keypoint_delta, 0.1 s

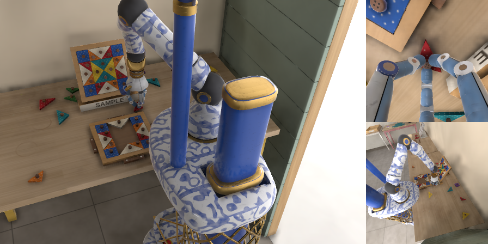R -149 1077 1314, 0 100 -1, -46 1 89, 9, tips 0 -11 147, 10 6 147, -13 7 147. Base. Camera 1107, 3 67 74, 100 -4 0

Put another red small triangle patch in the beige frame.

R500484499496500509504500492t500507495i490495494m509494494 B500500500
